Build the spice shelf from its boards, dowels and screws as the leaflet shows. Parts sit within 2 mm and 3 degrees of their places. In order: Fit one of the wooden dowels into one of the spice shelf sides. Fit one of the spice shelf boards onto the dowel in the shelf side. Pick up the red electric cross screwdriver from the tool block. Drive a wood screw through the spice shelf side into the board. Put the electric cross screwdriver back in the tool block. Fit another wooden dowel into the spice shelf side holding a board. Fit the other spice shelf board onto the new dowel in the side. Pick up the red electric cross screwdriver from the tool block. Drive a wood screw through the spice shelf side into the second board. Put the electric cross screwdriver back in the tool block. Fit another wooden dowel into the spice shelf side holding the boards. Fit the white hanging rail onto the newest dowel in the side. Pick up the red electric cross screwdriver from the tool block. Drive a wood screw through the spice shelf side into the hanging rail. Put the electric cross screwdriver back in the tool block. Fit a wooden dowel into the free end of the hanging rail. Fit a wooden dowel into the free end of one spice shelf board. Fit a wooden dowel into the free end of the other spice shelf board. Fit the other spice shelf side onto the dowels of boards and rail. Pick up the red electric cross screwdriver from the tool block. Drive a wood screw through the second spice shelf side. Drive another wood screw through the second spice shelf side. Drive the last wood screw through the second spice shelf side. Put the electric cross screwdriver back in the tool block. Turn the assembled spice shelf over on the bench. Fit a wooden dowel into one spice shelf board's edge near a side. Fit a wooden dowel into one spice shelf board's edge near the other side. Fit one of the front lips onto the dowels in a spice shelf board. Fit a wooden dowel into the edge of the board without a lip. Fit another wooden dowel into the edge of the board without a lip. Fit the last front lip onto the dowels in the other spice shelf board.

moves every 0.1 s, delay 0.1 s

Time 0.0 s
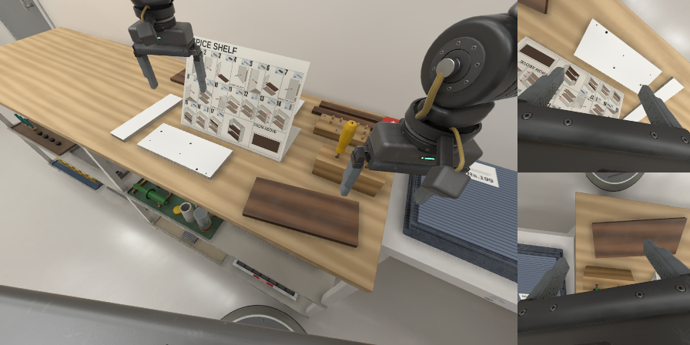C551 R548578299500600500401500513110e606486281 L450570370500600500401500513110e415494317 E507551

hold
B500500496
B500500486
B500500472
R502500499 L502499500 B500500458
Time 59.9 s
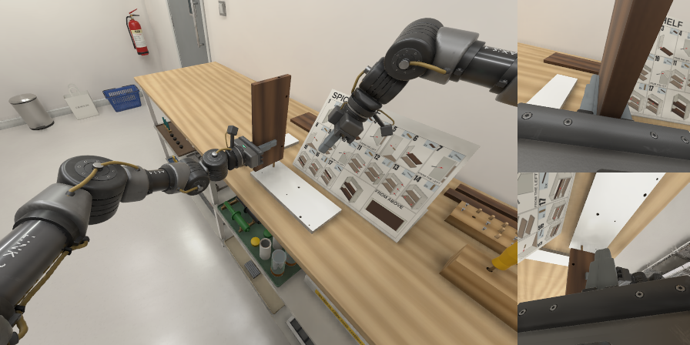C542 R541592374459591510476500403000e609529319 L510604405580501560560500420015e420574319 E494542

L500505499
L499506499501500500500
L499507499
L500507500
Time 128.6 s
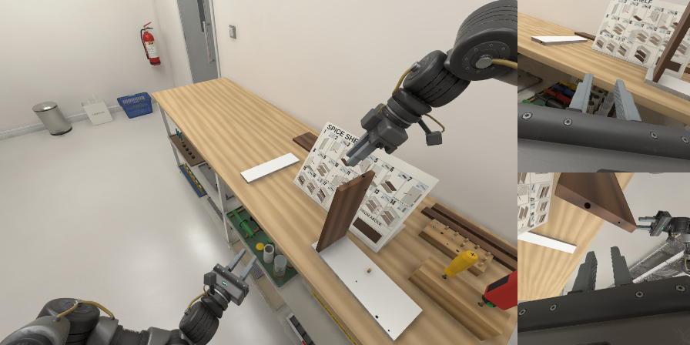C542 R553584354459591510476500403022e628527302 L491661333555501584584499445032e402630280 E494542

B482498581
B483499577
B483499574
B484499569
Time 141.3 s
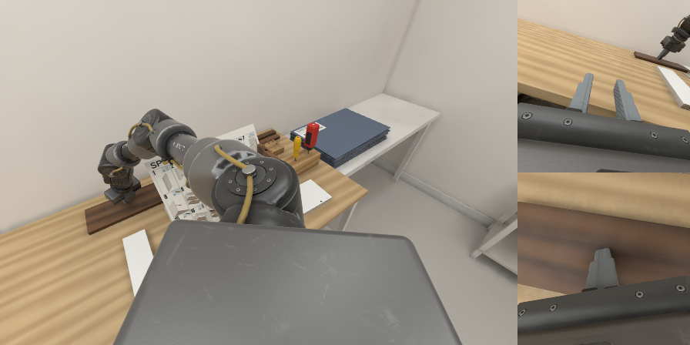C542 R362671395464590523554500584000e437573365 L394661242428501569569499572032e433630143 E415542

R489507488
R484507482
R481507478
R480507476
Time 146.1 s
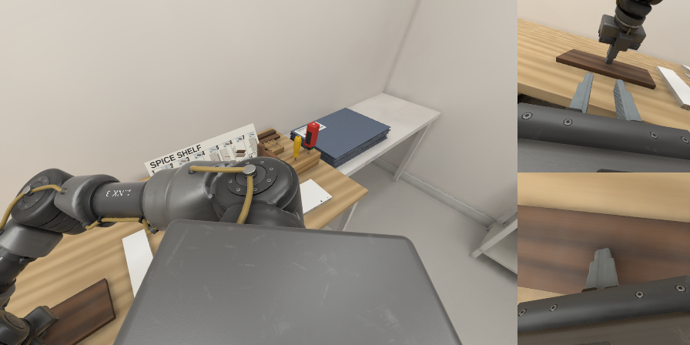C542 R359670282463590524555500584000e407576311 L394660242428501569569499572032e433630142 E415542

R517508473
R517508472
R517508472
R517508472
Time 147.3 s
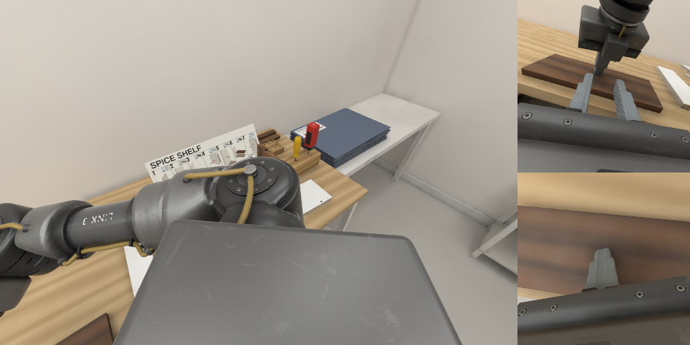C542 R371671261463590524555500584000e405577294 L394661242428501569569499572032e433630142 E415542

E502500
E517500
E545500
E580500
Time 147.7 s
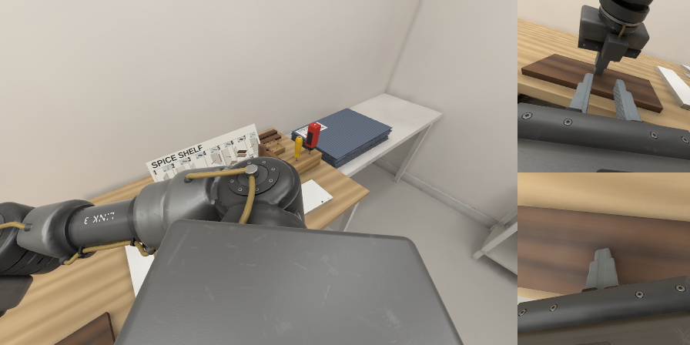C542 R372671263464590525556500583000e406577296 L394661244429501570570499571032e431630143 E416542

E610500
E629500
E634500
E625500
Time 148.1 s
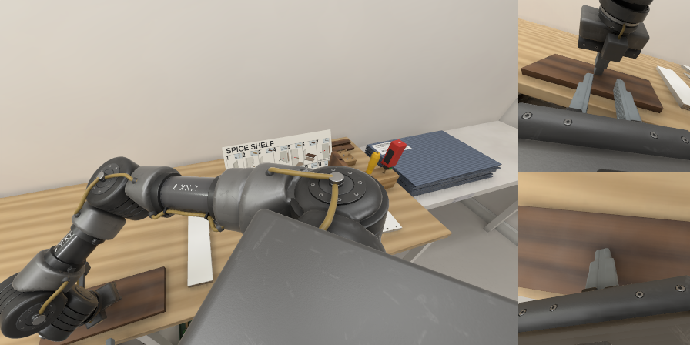C542 R396671310477590537584500553000e441577327 L408661284463501593593499537032e403630177 E439542

E601500
E566500
hold
hold
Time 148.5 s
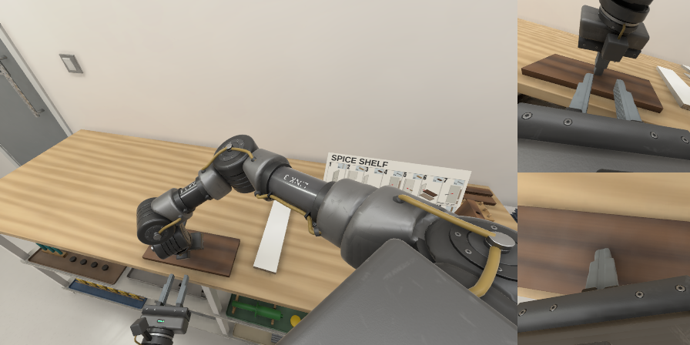C542 R444671348496590544600500509000e491577342 L443661318509501600600499491032e390630226 E466542

hold
hold
hold
hold
R499506496 L496498501498500495468
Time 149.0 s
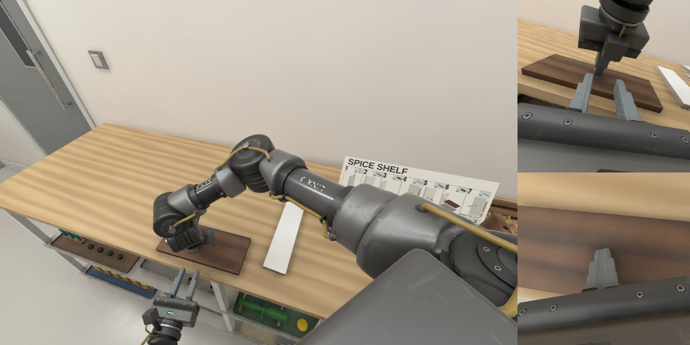C542 R449671350498590544600500505000e497577342 L447661321514501599599499486032e389630231 E469542

R499503497499500500500e498496500 L492496501496501488500
R500496499e496487501 L485492501494501478500
R500488501500499500500e497483502 L480490500491501470500
R503480502500495498500e498474504 L478487499489501466500
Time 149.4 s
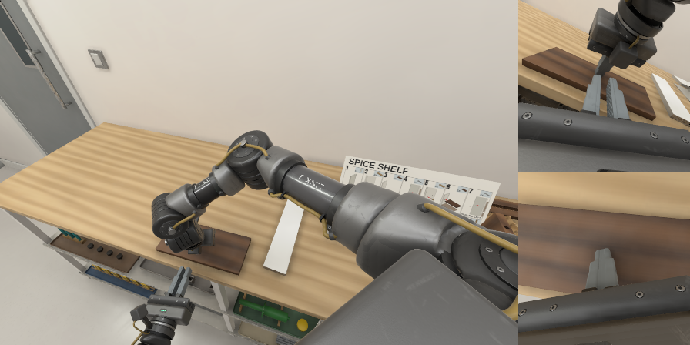C542 R450668350498590544600500505000e496572342 L443657321515505599595471487000e383626228 E469542

R507479499500488494500e498470504 L478486498489501464500
R512483496500478490500e502475505 L478487498489501464500
R516489493499469486500e505481505 L477487498488501464500
R519494493499465484500e507483506 L477487497488501465500
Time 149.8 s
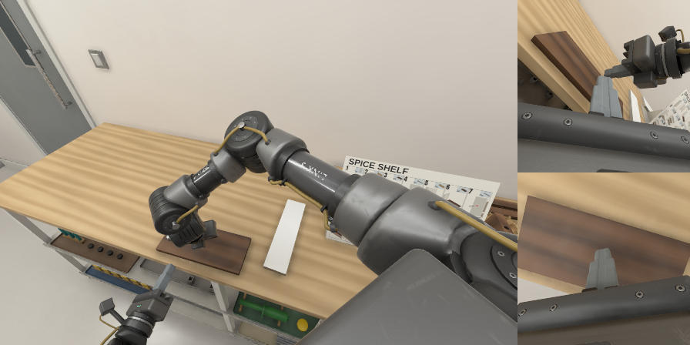C542 R454662349497590543594487532000e497563344 L433652320521512597569427494000e372617224 E469542

R519495494499464484500 L477487496488500466500
R520496494499465484500e510490507 L477487494487500466500
R520497494500465485500e511492508 L476487494486500466500
R520498494500465485500e509491506 L474488495486499465500
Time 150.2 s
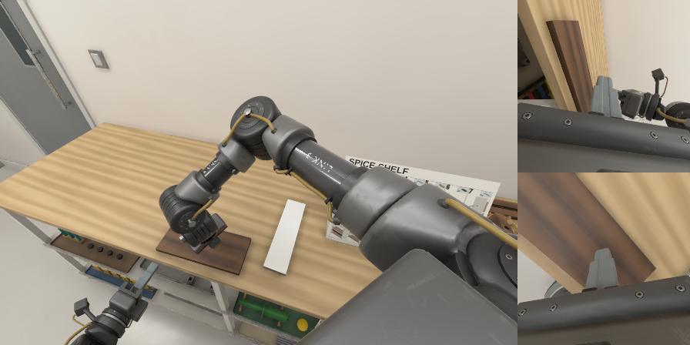C542 R461659346496591541567472569000e499557346 L425647318527517595533406507000e364608219 E469542

R519497495500465485500e508490506 L473490497485499465500
R520499495500466485500e508493506 L474495501485499467500
R520500495500466486500e508492505 L475498507484498469500
R520500495500466486500e512498507 L479504516483497469500
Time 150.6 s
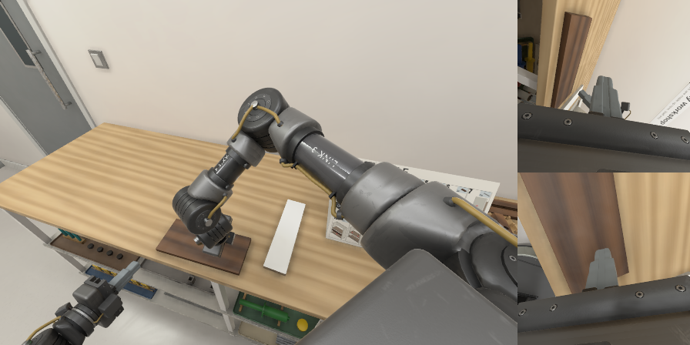C542 R469659344496592539519462590000e503555349 L414644318534521592486405527000e356598214 E469542

R520502495500466486500e516504509 L484510523482497469500e498495506
R520503495500466486500 L491514530481496470500e504498523
R520504495500466486500 L496517534480495470500e507500531
R520505494500465486500e511503506 L499518538479493472500
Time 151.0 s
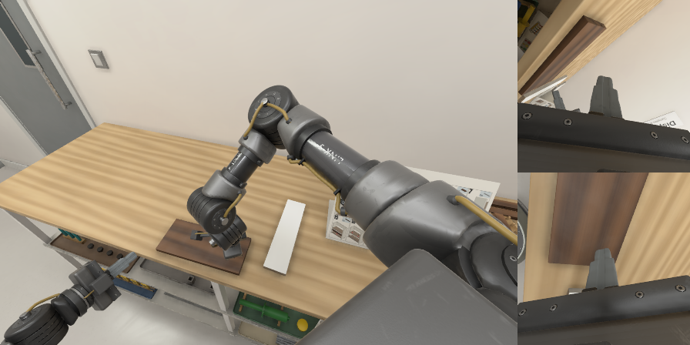C542 R477660342495593537468463587000e508555351 L409648328540528587448429547000e355595218 E469542

R520506494500464486500e514507507 L500521538477491473500
R520507493500465487500e517512507 L501520541477489475500
R519508493500467487500e516515507 L503522542476488476500
R517509493500468488500 L504522543476486478500
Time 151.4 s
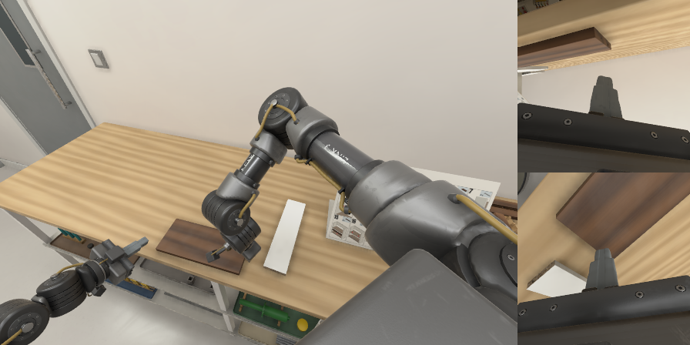C542 R486663339495594535421475556000e515558354 L409658346542540581419476554000e363598237 E469542

R515509494501470489500 L503521540477485481500
R511507495501477491500 L502515531483487487500
R508505496500485494500 L501510520489490491500
R504503497500493497500 L501505509494495496500
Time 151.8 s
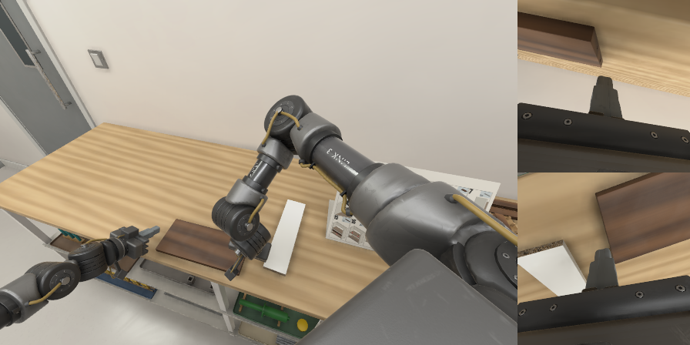C542 R490666337495594534404486526000e517561355 L410665359538551577409506541000e373600250 E469542

R502501499500497499500 L500502503
hold
hold
hold
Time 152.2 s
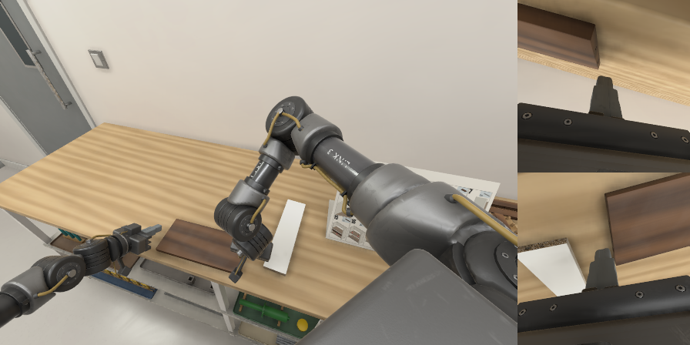C542 R491666337495594534404487523000e517561355 L410665360537553576408508539000e374600251 E469542

R499503499 L500503499
R499507499 L500507499
R500512499e504515500 L500512499500499500500
R500515500e509521501 L500515500
R499515501e509522500 L502515499
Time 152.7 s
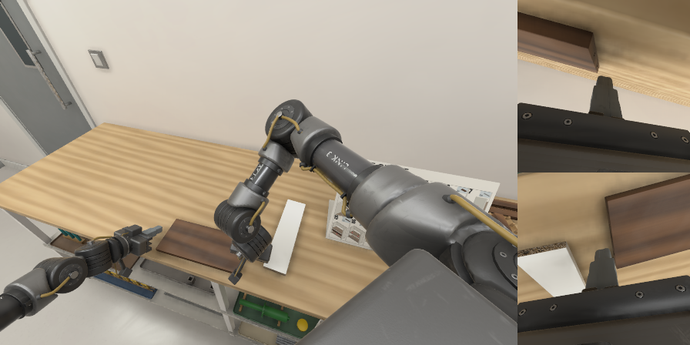C542 R491669337495594534404487523000e519567355 L410668360537553577408508539000e376602252 E469542

R497512501e504515499 L504511499
R494507501e499505500 L506507498
R491502502e496501498 L508503497
R491500502 L508501497
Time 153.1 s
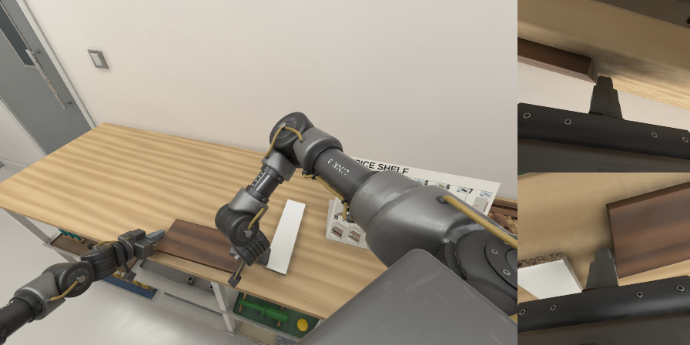C542 R489674337495594533404487523000e519570355 L411672359537553577408508539000e377604252 E469542

R493500501 L507499498
R494500502
R494500501500500501500
hold
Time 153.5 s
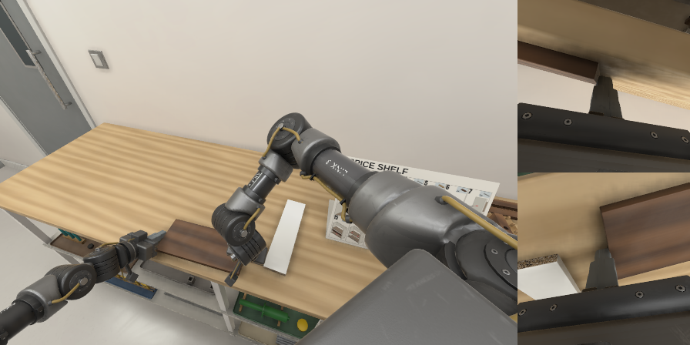C542 R488674337496594533404488523000e518570354 L412673359535553577407507537000e377604251 E469542

R495500501500500502500
hold
hold
R495498501 L508497499
R495494501 L508493499
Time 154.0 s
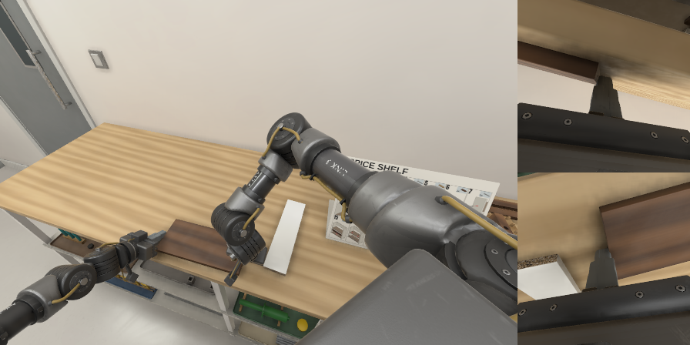C542 R488674337497594533404488524000e518570354 L412673359535553577407507537000e377604251 E469542

R495486501 L508486499
R495476501 L508477499
R495466501 L508467498
R495458501 L508458498e483477498
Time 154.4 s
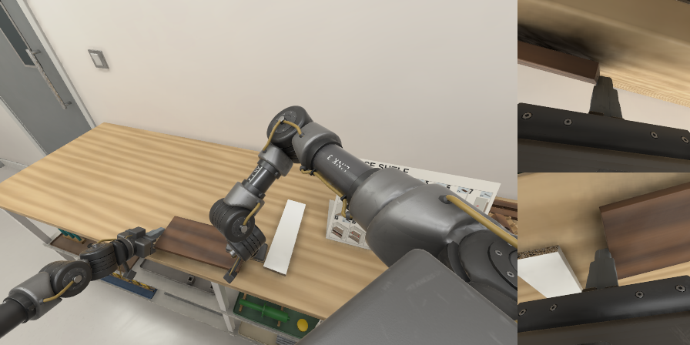C542 R488668337497594533404489524000e518567355 L412667359534553577407507537000e375602250 E469542

R494452501 L508452499e482472498
R494450501e496448498 L508450499e484472500
R495451501e495443494 L508451499e487474500
R495452500e500447493 L508452499e488474499
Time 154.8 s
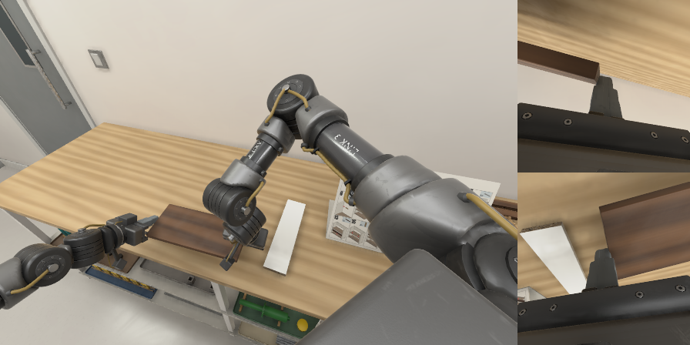C542 R488647337497594533404489524000e517545354 L412646359534553577407507536000e366590249 E469542

R495451500e507452494 L508452499e489474501
R495450501 L508450499e490473501
R496451501 L509451499e492474501
R496452501e513451487 L509452499e493473502
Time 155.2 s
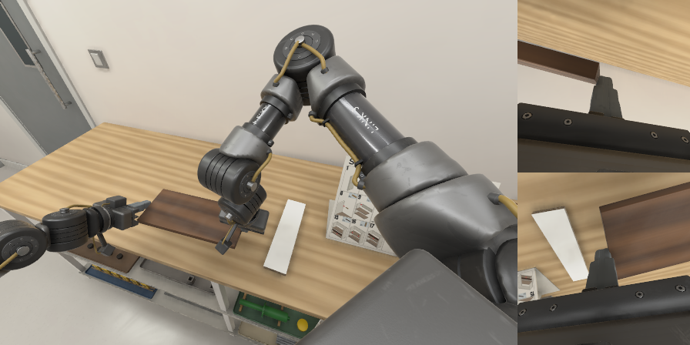C542 R488630337497594533404489524000e519530352 L412629359534553577407507536000e363581249 E469542

R495452501e514447483 L508451498e493472503
R495450501e519450482 L508450498e495471502
R495449500e523457483 L508449498e496470503
R496450500e525463484 L508450499e497470503
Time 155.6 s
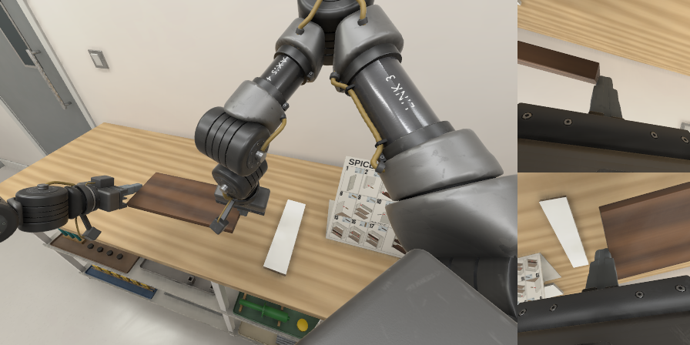C542 R488609338497594533404489524000e527507345 L412608359534553578407507536000e360567250 E469542

R496455501e523468484 L509455499e498473503
R496461501 L508461499
R495470501 L507470499
R495479501 L507479498
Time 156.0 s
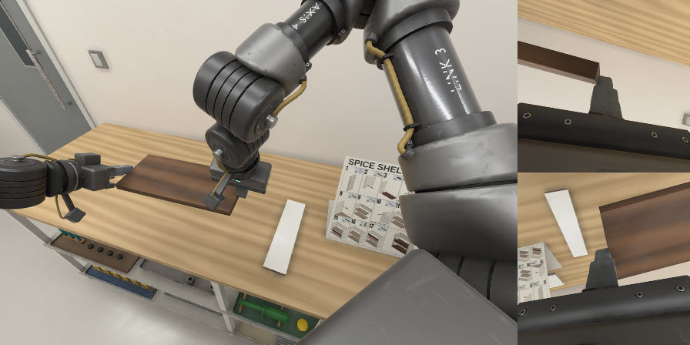C542 R488594337497594533404489524000e535496339 L412593359534553577407507536000e359558250 E469542

R495489501 L507489498
L508494499
hold
hold
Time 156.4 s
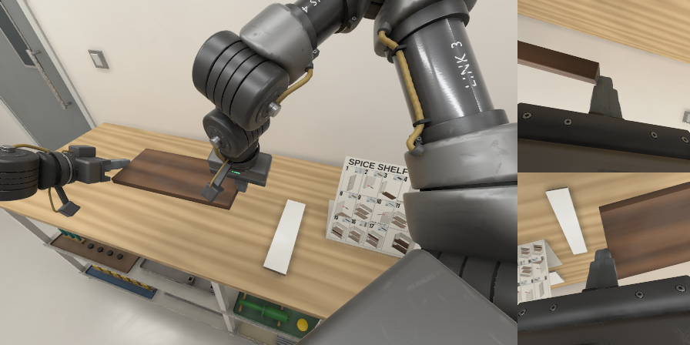C542 R488592338497595533404489524000e537495338 L412591359534553577407507536000e359556250 E469542

hold
B500500498
B501500490
B501500479
B501500468
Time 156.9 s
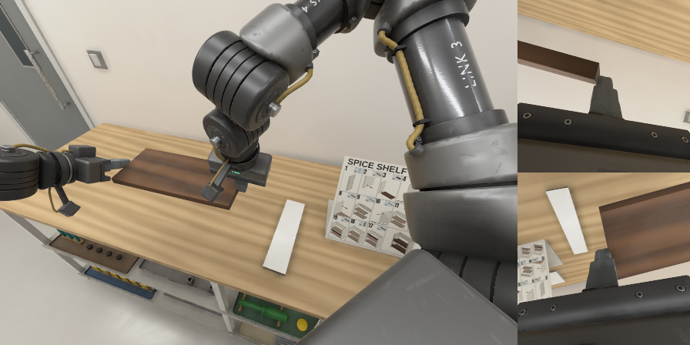C542 R488592338497594533404489524000e538495339 L412591359534553577407507536000e360557252 E469542

L510499500500503499500 B502500458
R498498501 L511498500 B502500449
B502500440
R497498500 B503500434
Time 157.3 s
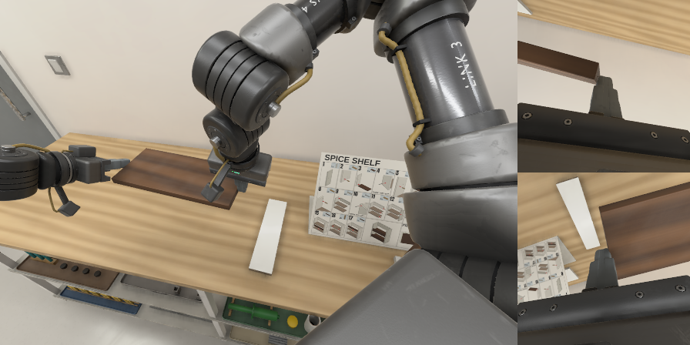C542 R488592338497595533404489524000e540495338 L412591359535553577407507537000e360557254 E469542

R497498500 B503500429
L509498499 B503500424
B503500421
B504500421
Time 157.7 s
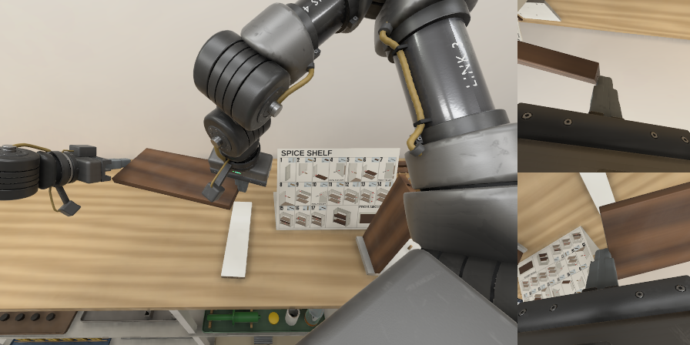C542 R488592338497594533404489524000e541495338 L412591359535553577407507537000e361556255 E469542

R496498500501500502500 B504500422
L508498498 B503500424
B503500428
B503500433
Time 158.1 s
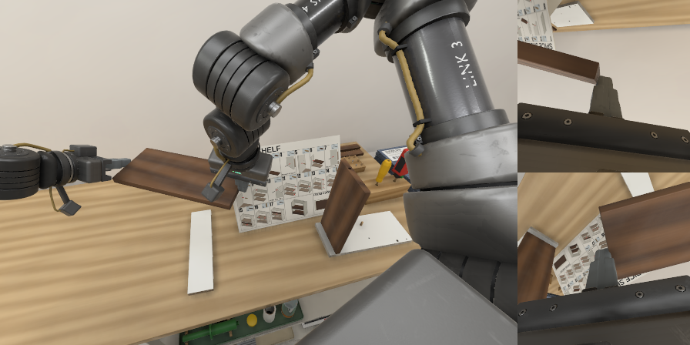C542 R488592338498594533404489525000e536495338 L412591359535553577407507537000e359556250 E469542

B503500439
B502500447
B502500457
R494498499 L506498497 B502500467
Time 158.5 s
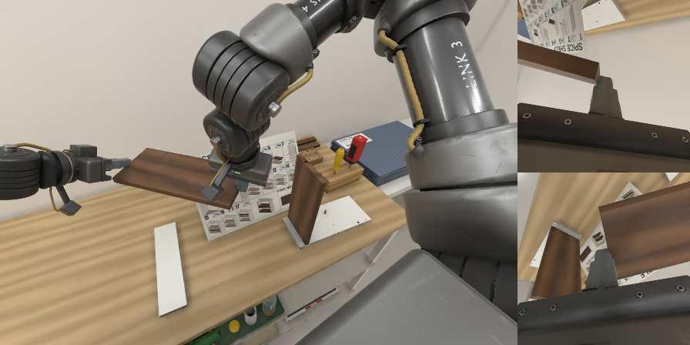C542 R488592338498594533404489525000e538495338 L412591359535553577407507537000e360556252 E469542

B501500478
R493498499 B501500489
R493498499 L505498496
hold
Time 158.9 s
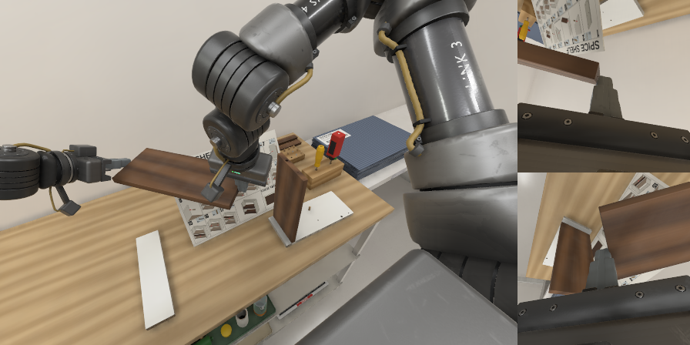C542 R488592338498594533404489525000e536495338 L412591359535553577407507537000e359556250 E469542

hold
hold
hold
R494498497498498503500 L506499494498501499500
